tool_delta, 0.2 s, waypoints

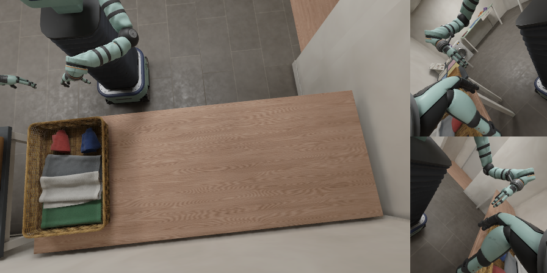R -878 985 446, 4 100 0, 100 -4 7, 81, tips 12 -9 103, 18 86 105, 3 88 105. L -617 980 456, 0 100 0, 100 0 7, 81, tips 13 11 103, 18 -87 105, 3 -90 105. Base. Camera 1186, -1 98 20, 100 1 0

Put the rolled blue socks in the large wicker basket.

done
